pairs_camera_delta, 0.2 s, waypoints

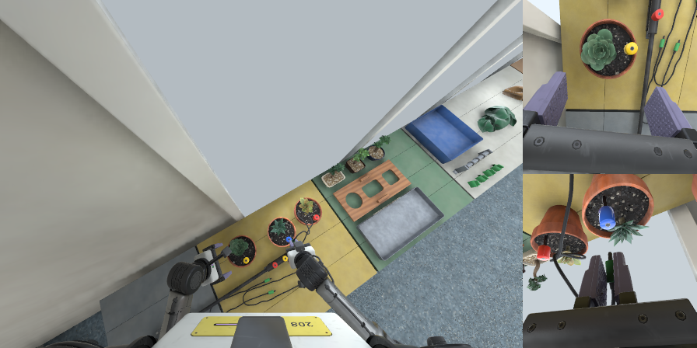R 136 295 719, -12 -10 99, -97 20 -10, 12. L -150 325 656, 38 17 91, 39 86 -32, 94. Base. Head 0 69. Camera 1023, 0 -36 -93

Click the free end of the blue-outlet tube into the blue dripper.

R: position x=-5 y=+8 z=+40 rotation rx=+7.0 ry=-1.0 rz=-1.2 grip=-12 | L: position x=+0 y=+0 z=+0 rotation rx=+0.4 ry=+0.2 rz=+0.1 | base forward=+0 left=+0 turn_left=+0.0
